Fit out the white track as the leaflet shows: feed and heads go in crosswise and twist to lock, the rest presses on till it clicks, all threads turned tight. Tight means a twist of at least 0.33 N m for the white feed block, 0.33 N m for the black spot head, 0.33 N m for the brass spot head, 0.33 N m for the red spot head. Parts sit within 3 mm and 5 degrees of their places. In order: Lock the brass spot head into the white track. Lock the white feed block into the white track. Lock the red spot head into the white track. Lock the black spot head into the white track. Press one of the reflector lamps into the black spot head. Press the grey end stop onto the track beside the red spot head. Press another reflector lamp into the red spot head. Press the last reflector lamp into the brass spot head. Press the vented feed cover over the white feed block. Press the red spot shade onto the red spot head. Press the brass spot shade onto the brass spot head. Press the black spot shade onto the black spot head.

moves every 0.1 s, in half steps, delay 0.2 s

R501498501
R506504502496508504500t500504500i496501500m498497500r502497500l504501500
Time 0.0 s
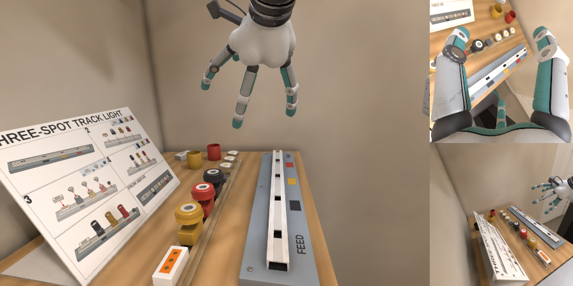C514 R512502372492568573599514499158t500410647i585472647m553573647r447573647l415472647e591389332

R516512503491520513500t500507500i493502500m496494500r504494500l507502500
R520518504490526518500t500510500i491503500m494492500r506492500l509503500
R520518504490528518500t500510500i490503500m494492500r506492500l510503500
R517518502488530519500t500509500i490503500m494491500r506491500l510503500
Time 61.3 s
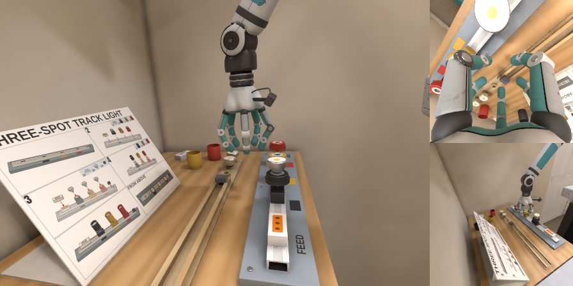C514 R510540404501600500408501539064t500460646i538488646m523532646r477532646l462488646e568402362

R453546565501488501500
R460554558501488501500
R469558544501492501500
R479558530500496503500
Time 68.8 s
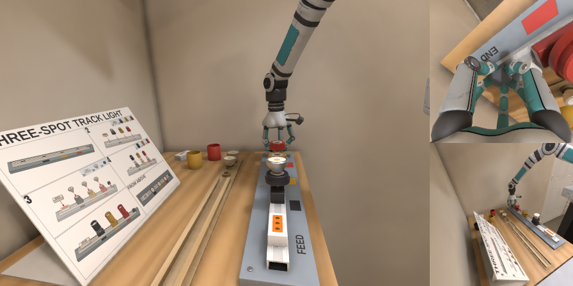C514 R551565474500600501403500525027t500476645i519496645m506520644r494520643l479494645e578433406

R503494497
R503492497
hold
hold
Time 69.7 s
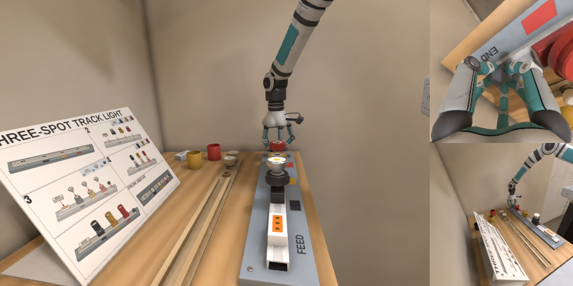C514 R551565474500600500403500525030t500474645i521495646m506521645r493521644l477494646e578432405

R500496497m500499499r500499499l500500499
R500478497t500495500i504498500m503502500r497503500l497498500
R497456497t500489501i512494500m511508500r490508501l490495500
R483434498500496500500t500485501i515493501m515513500r484511501l486494500
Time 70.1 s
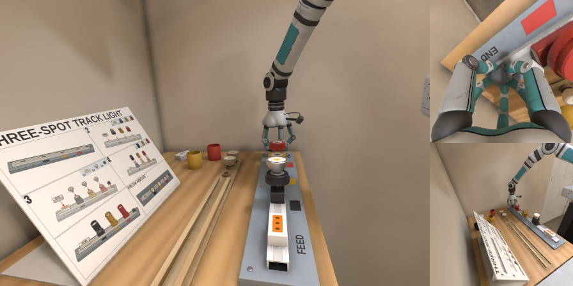C514 R551565474500600500403500525033t500473645i522495645m507522645r493522645l476494646e578432405

R463426499500490500500t500489501i513494501m514510501r487509502
R438440501500486500500t500495501m508505501r492505501l493497501
R418460499500482500500t500500501
R406482500500480500500
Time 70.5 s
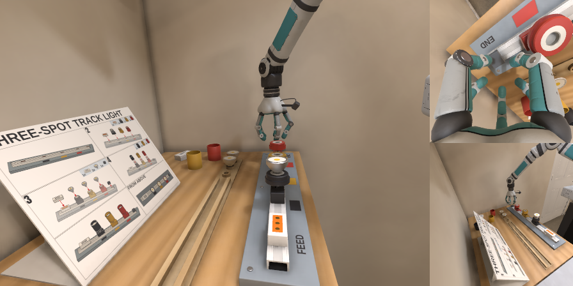C514 R543550474500600500402500518065t500458646i537488646m522533646r478533646l462488646e577426400

R405498501499480501500t500501500
R406514500499480501500
R412524500500482500500
R425534500501484501500r499500500
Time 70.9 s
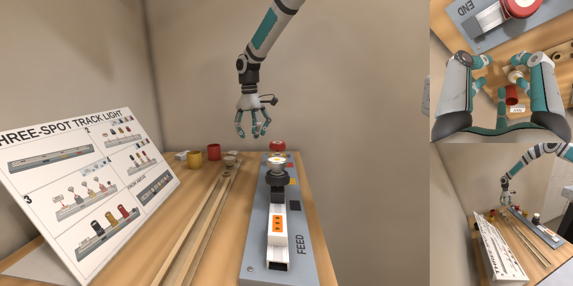C514 R524548475500600500400500505065t500459647i538488646m523533646r477533646l462487647e569430400

R442538499501488501500
R466536499
R484530500
R496516499
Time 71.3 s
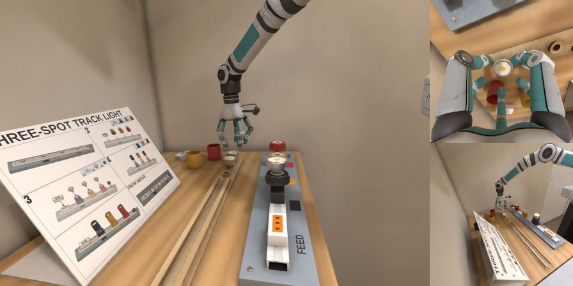C514 R509556475501600500400501494065t500460647i538488646m523533646r476533646l462487647e560443401

R501504499
hold
hold
R501510499t500502500i499500500m500499500r501499500l502501500
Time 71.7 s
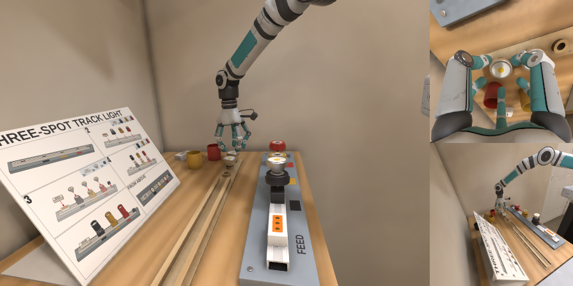C514 R508560475500600500400500494065t500460647i538488646m523533646r476533646l462487647e559447402

R503522497i497501500m500498500r501498500l503501499
R503526497t500508498i489504497m494491497r507491497l512504496
R501522499t500501500i499500500m499499500r501499500l501500500
R501512499t500499500
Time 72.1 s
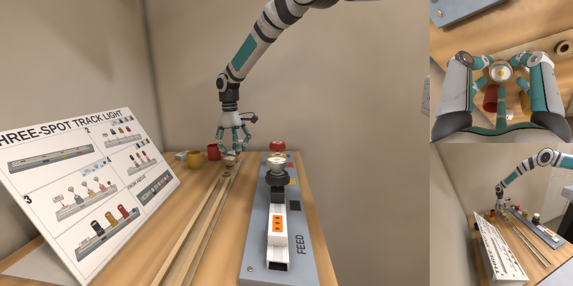C514 R508563475500600500400500494062t500461647i537488646m523532646r477532646l464488646e559448403

R501502499
Rl497499501
hold
Rt500501500i499501500m500500501r500499500l502501500
Rt500505501i496502501m498497501r502496501l505502500
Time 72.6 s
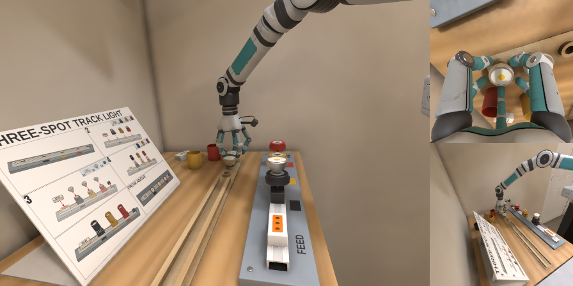C514 R508566475500600500400500494060t500462646i536488646m522531646r478531646l464488647e558450403

Rt500508500i492503500m496494500r504494500l509503500
Rt500510500i490503500m494491500r506492500l510503500
Rt500511500i489503500m493490500r507491500l510503500
Rt500501500i499500500m498496500r501500500l502501500
Rt500515492i479507488m488483489r513482489l522507488
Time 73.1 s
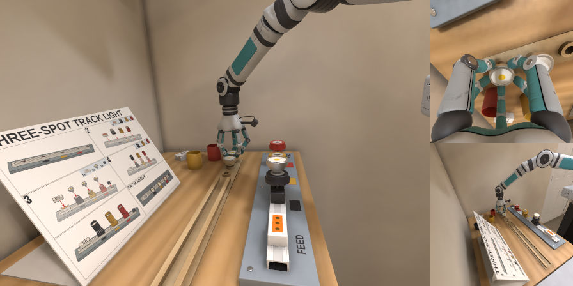C514 R508566475500600500400500494047t500469647i530491647m519526647r481526647l471490647e558450403

Rt500529481i461513471m477468472r524467472l540513470
R501496499t500538473i452516457m471460458r529460458l548516456
R503474497r529460458l548516456
R507450495
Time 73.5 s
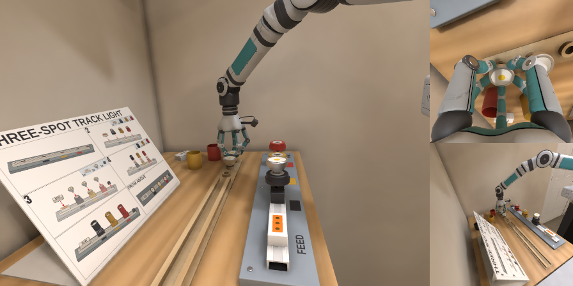C514 R508566475500600500400500494043t500472646i528491646m517524646r483524646l472491647e558450403

R516430488r528459459
R530418478
R548418467
R563428457
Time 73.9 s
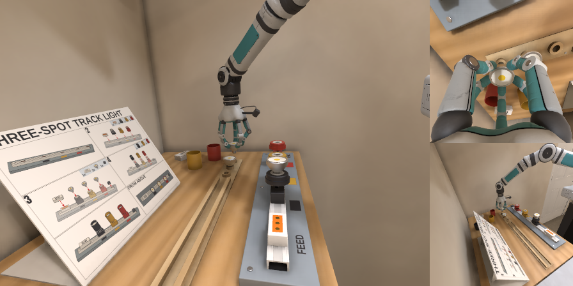C514 R511552472500600500400500494042t500472646i527491646m518524646r483525646l473491646e562438399

R571442450
R575454449
R580466446
R582476444
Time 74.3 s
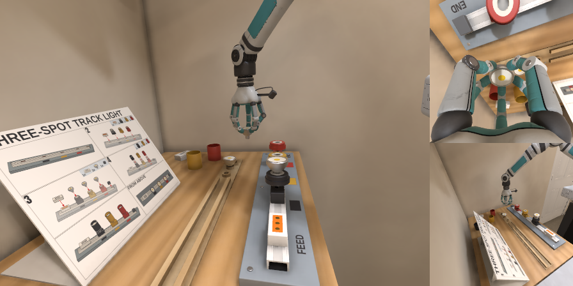C514 R524540464500600501400500495042t500472646i527492646m518524646r483525646l473491646e569422393

R575490449
R563504457
R542518471
R522524485
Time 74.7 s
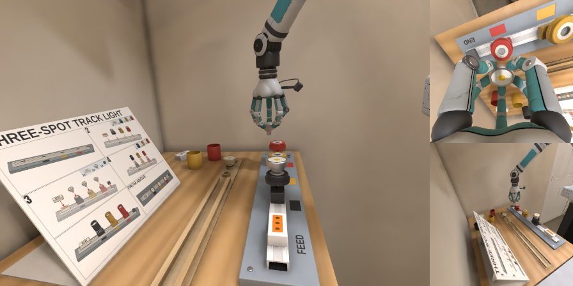C514 R542537451500600500400500495042t500472646i527492646m518524646r483525646l473491646e580408383

R508518494i454515460m470461459r527458459
hold
hold
hold
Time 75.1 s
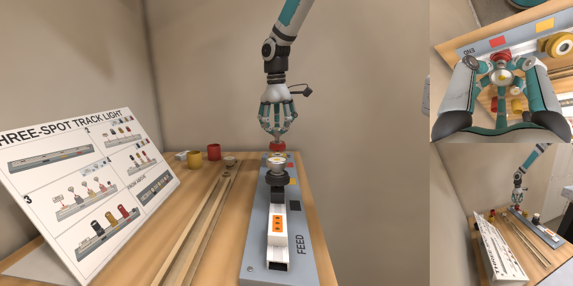C514 R545541450500600500400500494042t500472646i527492646m517524646r483524646l473491646e580408384

R504504498
R504512498
R504516498
R501514499
R501510499
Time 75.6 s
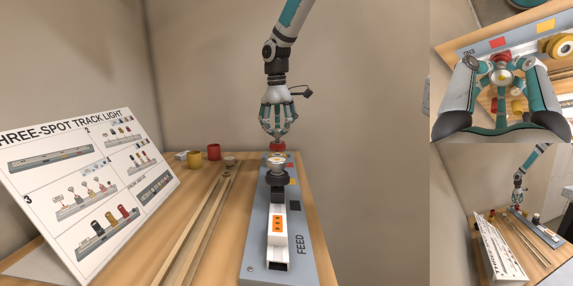C514 R545542449500600500400500494042t500472646i527492646m517524646r482524646l473491646e580409385

hold
hold
R501508499
R501516499500498500500i454514461m472460460r528459458l547517457
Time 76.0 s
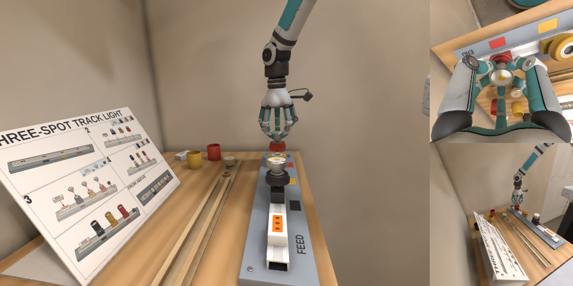C514 R545544449500600500400500494042t500472646i527492645m517524646r482524646l473491646e579410385

R503520497
R503526497i454514460r529460459l547516457
R503528497
hold
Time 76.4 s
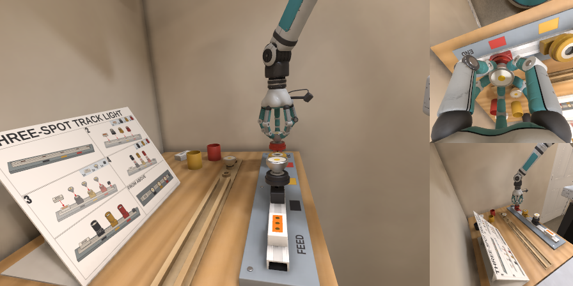C514 R545544450499600501400499494042t500472645i527492645m517524645r482524646l473491646e579410386

R503520497
R503510497
R503502497499500499500
R503494497
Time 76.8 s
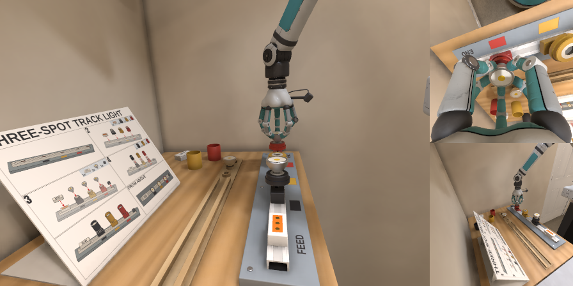C514 R545544450499600501400499494042t500472645i527492645m517524645r482524646l473491646e579410386

R503492497
hold
hold
R504496498t500520489i472509484m483476484r518476484l529510483
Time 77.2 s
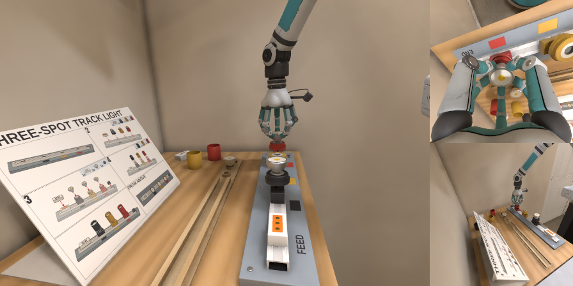C514 R545544450500600500400500494042t500472645i527492645m517524645r482524646l473491646e580410385

Rt500499500i499500500m500499500r500499500l501500500
R501498499i500500501m500500501r500499500l500500501
Ri500500499m500499500r500499500l500500499
Rt500500499i500500499m500500499r500500499l501500499
R501496499i500500499l500500499
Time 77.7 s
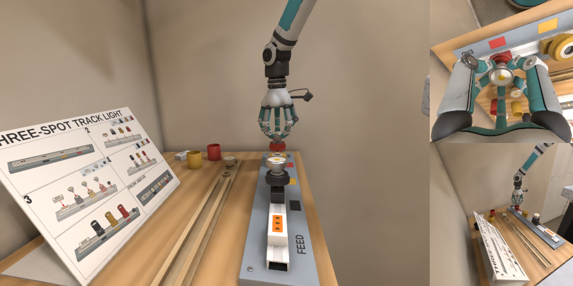C514 R545544449500600500400500494047t500470646i529491646m518526647r481526647l470490647e580410385

R499480499t500496499i504499499m502503499r498503499l497499499
R492462501t500490500i509497500m506507500r496507500l491497499
R462462507t500489502i509496501r495507501l490497500
R430474513t500494501i506497501m504504501r497504501l494498500
R413494517
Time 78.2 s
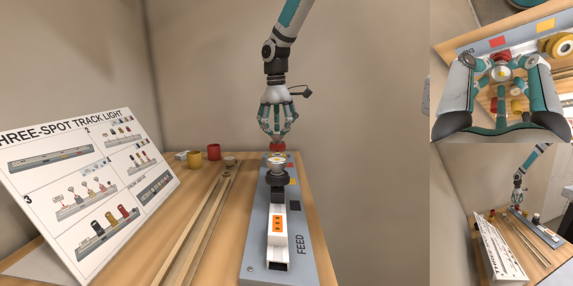C514 R544540450500600500400500494054t500466645i532490645m520529646r479529646l467489646e580408384

R409508518
R410522517
R414530515
R420542515
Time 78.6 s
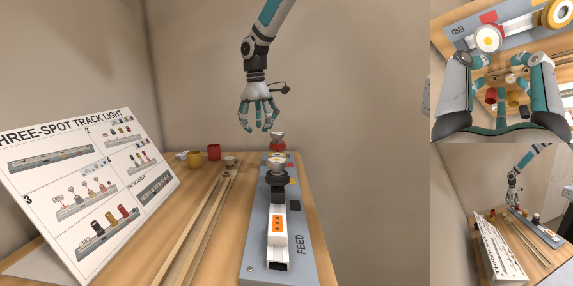C514 R527538453500600500400500494065t500460646i538488646m524533646r476533647l461487646e572414386

R427552513
R447558509
R468558506
R485548502
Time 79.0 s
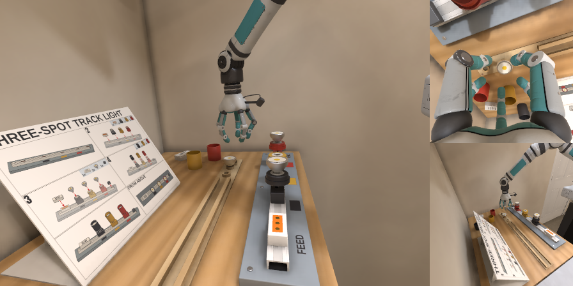C514 R508547457501600500400501494065t500460646i538487646m524533646r476533647l461487646e561427391

R494536500
R499518499
R501504499
hold
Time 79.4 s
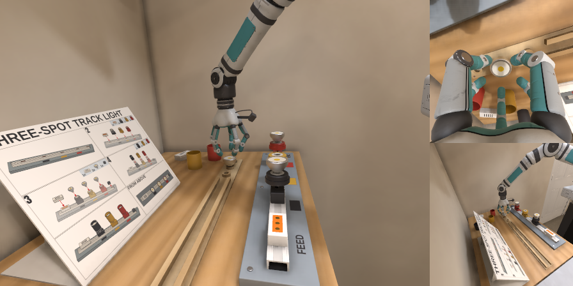C514 R503559458500600500400500494065t500460646i538487646m524533646r476533647l461487646e556436394

hold
R503510500i499500500m499499500r501498500l501501500
R503522500t500501500i497501500m498497499r503497499l503501500
R503526500t500510497i486505496m491488495r509487495l514505496
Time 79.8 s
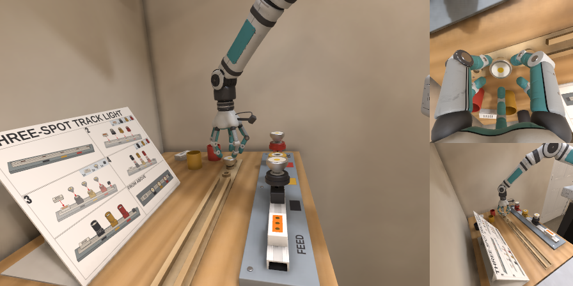C514 R503560458500600500400500494065t500460646i538487646m524533646r476533647l461487646e556436395

R501524499t500502500i499500500m500499500r500499500l501501500
R501514499t500506499i492503498m495493498r505493498l508503498
Rt500496502i506498502m504505502r496506502l494498502
Rm503504502
